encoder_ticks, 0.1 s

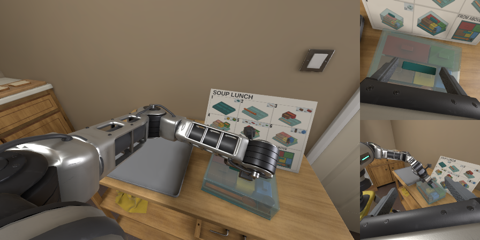R joints -3 46 44 123 -47 87 -52, 302 -267 1147, 26 95 -15, 95 -22 21, 110. L joints 72 23 -87 108 -141 95 95, 480 58 904, 55 12 -83, 21 -98 0, 96. Torso joints 410. Base. Head 37 34. Camera 111 53 1302, 66 50 -56, 60 -80 0
2010,2573,2544,3448,1511,3040,1462,110,2864,2305,1061,3273,441,3126,3124,96,410,0,0,2048,2470,2436

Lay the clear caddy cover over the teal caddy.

2010,2573,2544,3448,1511,3040,1462,110,2898,2324,1098,3312,487,3168,3111,96,410,0,0,2048,2469,2436
